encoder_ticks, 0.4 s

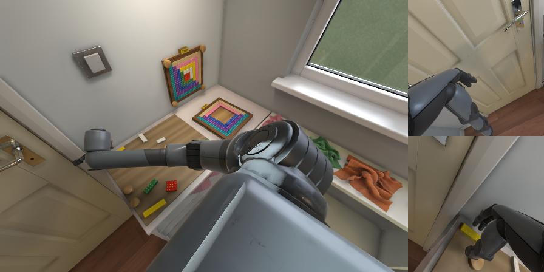R joints 38 15 -42 73 6 -68 54, 675 -62 41, 0 -1 -100, 100 -9 0, 49, tips 17 14 124, 26 79 125, 6 79 124, -13 40 67. L joints 1 45 24 119 49 -90 5, 495 472 236, 0 0 -100, -100 0 0, 96, tips 17 13 122, 29 -106 123, 6 -107 125, -18 -107 121. Torso joints 690. Base. Head -50 51. Camera 99 -58 639, 40 -49 -78, -77 -64 0
2475,2214,1568,2881,2121,1273,2665,49,17,14,124,26,79,125,6,79,124,-13,40,67,2056,2562,2317,3397,2610,1026,2109,96,17,13,122,29,-106,123,6,-107,125,-18,-107,121,690,0,0,2048,1476,2627

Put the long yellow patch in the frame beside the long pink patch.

2472,2208,1561,2856,2115,1295,2668,42,17,19,124,26,74,125,6,75,124,-13,41,67,2056,2562,2317,3397,2610,1026,2109,96,17,13,122,29,-106,124,6,-107,125,-18,-107,121,690,0,0,2048,1477,2627
